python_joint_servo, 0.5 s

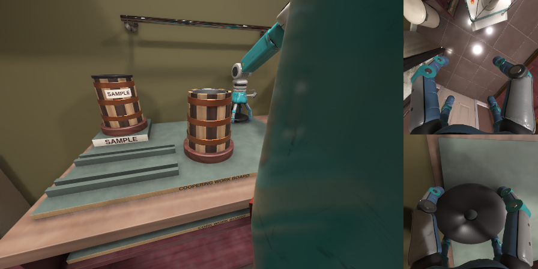R joints 53 93 -97 55 -51 59 50, 309 -757 29, 0 0 -100, -3 100 0, 120, tips 0 -66 123, 67 0 123, 0 68 123, -66 0 123. L joints 89 101 -66 130 -64 93 -102, 312 362 284, 1 -1 -100, -88 -47 0, 101, tips 0 58 123, 57 0 123, 0 -57 124, -58 0 123. Torso joints 450. Base. Head -60 26. Camera 123 -79 255, 45 -78 -43, -86 -50 0
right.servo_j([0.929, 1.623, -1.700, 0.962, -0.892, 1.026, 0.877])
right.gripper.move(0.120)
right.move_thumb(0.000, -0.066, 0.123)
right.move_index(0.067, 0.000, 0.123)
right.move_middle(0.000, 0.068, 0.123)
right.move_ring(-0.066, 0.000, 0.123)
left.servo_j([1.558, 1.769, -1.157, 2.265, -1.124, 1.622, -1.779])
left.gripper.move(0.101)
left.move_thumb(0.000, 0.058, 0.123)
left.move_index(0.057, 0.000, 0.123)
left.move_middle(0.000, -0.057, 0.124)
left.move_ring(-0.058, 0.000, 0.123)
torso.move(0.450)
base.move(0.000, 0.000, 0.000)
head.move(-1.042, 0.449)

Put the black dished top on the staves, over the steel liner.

right.servo_j([0.926, 1.618, -1.700, 0.961, -0.891, 1.021, 0.878])
right.gripper.move(0.101)
right.move_thumb(0.000, -0.043, 0.127)
right.move_index(0.030, 0.000, 0.126)
right.move_middle(0.000, 0.031, 0.126)
right.move_ring(-0.031, 0.000, 0.126)
left.servo_j([1.559, 1.767, -1.157, 2.265, -1.124, 1.623, -1.777])
left.gripper.move(0.102)
left.move_middle(0.000, -0.057, 0.123)
left.move_ring(-0.058, 0.000, 0.124)
base.move(0.000, 0.000, -0.001)
